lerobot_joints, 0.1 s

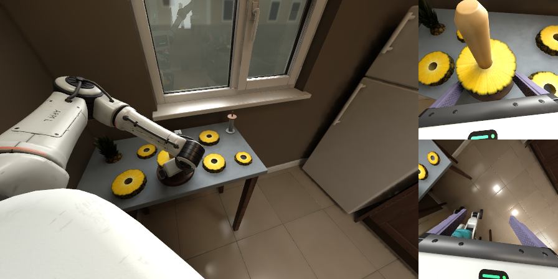R joints -21 140 47 89 -44 102 -147, 403 -282 414, 0 0 -100, 0 -100 0, 128. L joints 97 54 -124 126 55 -94 147, 392 370 42, 20 54 -81, 94 -35 0, 128. Torso joints 399. Base. Head 33 40. Camera 142 46 527, 65 41 -64, 54 -84 0
{"right_j1.pos": -21.4, "right_j2.pos": 139.6, "right_j3.pos": 46.7, "right_j4.pos": 88.6, "right_j5.pos": -43.8, "right_j6.pos": 101.9, "right_j7.pos": -146.5, "right_grip.pos": 100, "left_j1.pos": 96.8, "left_j2.pos": 54.2, "left_j3.pos": -124.0, "left_j4.pos": 126.0, "left_j5.pos": 55.3, "left_j6.pos": -94.2, "left_j7.pos": 146.9, "left_grip.pos": 100, "t1.pos": 398.5, "forward.pos": 0.0, "left.pos": 0.0, "turn_left.pos": 0.0, "pan.pos": 32.5, "tilt.pos": 40.1}

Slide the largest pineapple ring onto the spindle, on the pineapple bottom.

{"right_j1.pos": -21.1, "right_j2.pos": 140.2, "right_j3.pos": 47.0, "right_j4.pos": 87.1, "right_j5.pos": -43.4, "right_j6.pos": 103.0, "right_j7.pos": -146.9, "right_grip.pos": 100, "left_j1.pos": 97.1, "left_j2.pos": 50.7, "left_j3.pos": -121.0, "left_j4.pos": 129.0, "left_j5.pos": 59.2, "left_j6.pos": -98.4, "left_j7.pos": 151.1, "left_grip.pos": 100, "t1.pos": 389.8, "forward.pos": 0.0, "left.pos": 0.0, "turn_left.pos": 0.0, "pan.pos": 32.5, "tilt.pos": 40.1}
